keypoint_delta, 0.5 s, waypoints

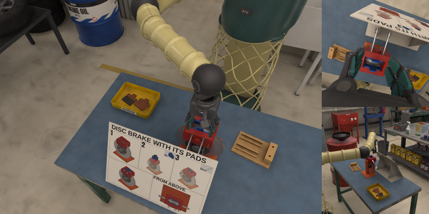R 101 674 412, 0 100 1, -91 0 41, 65. Base. Camera 976, -5 80 59, 100 6 0

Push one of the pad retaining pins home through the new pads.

R505543469441494462512494430 B500500500
